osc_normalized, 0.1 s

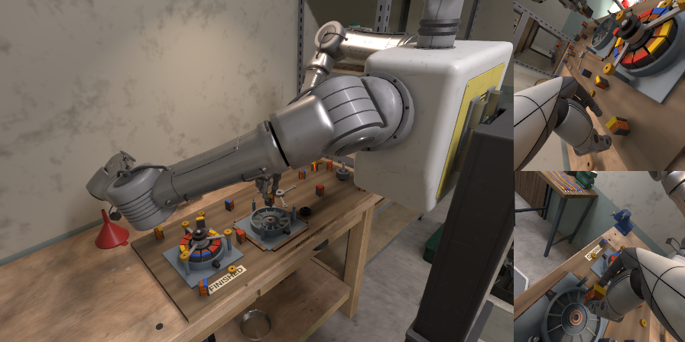R 443 66 161, 0 -1 -100, -17 99 -1, 10, tips 16 33 134, 17 70 135, 7 48 68, -11 47 60. L 684 373 93, 30 -8 -95, 26 97 0, 22, tips 14 -24 134, 17 -77 135, 7 -47 80, -11 -43 71. Base. Camera -173 654 709, 67 -58 -47, -67 -74 -4

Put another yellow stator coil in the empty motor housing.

[0.009, 0.066, -0.072, 0.001, 0.005, 0.077, 1.00, 0.000, 0.000, 0.000, 0.000, 0.000, 0.000, 0.000, 0.000, 0.000, 0.000, 0.000, 0.000, 0.000, 0.000, 0.000, 0.000, 0.000, 0.000, 0.56, 0.000, 0.000, 0.000, 0.000, 0.000, 0.000, 0.000, 0.000, 0.000, 0.000, 0.000, 0.000, 0.000, 0.000, 0.000]
